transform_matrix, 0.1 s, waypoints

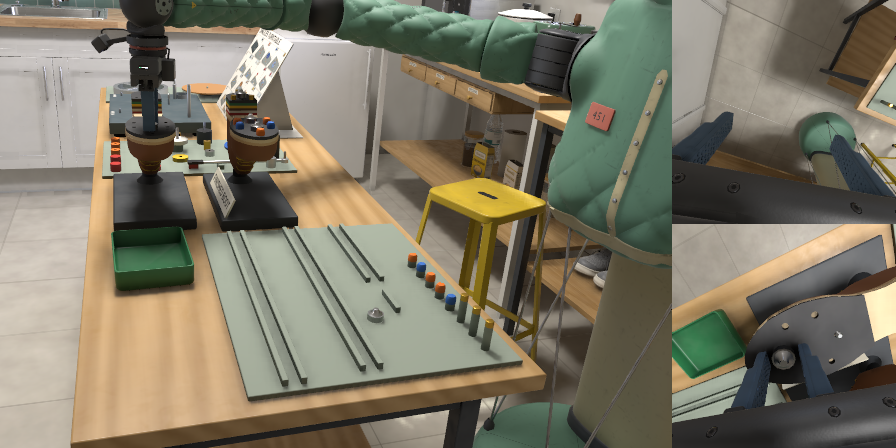R 901 -396 996, 0 0 -100, -34 -94 0, 33. L 564 563 1156, 0 0 -100, 0 -100 0, 110. Base. Camera 1142 788 1306, -44 -81 -39, -89 45 7
right matrix: 0.942 -0.337 0.005 0.901 -0.337 -0.942 0.000 -0.396 0.004 -0.002 -1.000 0.996; gripper: 0.033
left matrix: 1.000 -0.001 -0.002 0.564 -0.001 -1.000 -0.002 0.563 -0.002 0.002 -1.000 1.156; gripper: 0.110
base: 0.000 0.000 0.000

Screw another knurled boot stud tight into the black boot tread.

right matrix: 0.845 0.535 0.001 0.900 0.535 -0.845 -0.001 -0.396 0.000 0.001 -1.000 0.997
left matrix: 1.000 -0.001 -0.001 0.564 -0.001 -1.000 0.000 0.563 -0.001 0.000 -1.000 1.156
base: 0.000 0.000 0.001
